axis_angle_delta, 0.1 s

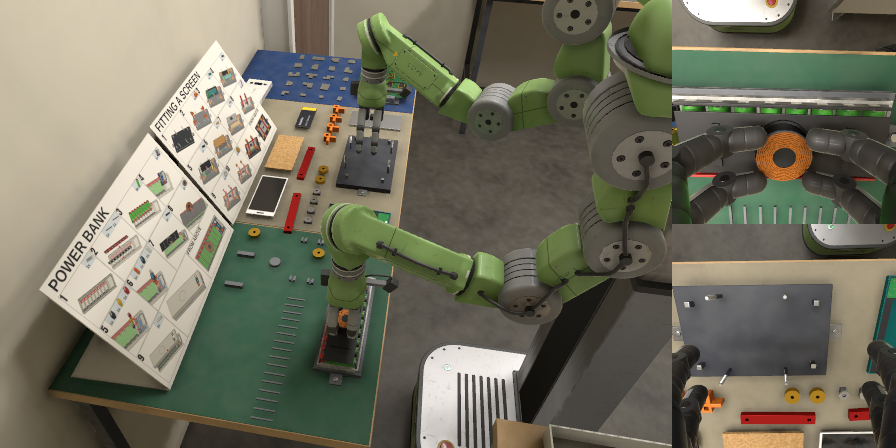R 447 -335 138, 0 0 -100, 0 100 0, 126, tips 18 -74 147, 18 74 147, -18 74 147, -18 -74 147. L 429 175 40, 0 0 -100, 1 100 0, 26, tips 18 22 130, 18 -20 130, -18 -20 130, -18 22 131. Base. Camera 359 792 899, 11 -71 -69, -99 -16 1

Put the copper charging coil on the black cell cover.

right position: 0.0 0.0 0.0
left position: -0.1 0.0 -0.7; rotation: 0.93 -0.15 -0.34 1.5; gripper: 1.1; thumb: 0.0 -0.3 -0.1; index: 0.0 0.7 -0.3; middle: 0.0 0.7 -0.3; ring: 0.0 -1.0 -0.5
base: 0.0 0.0 0.0
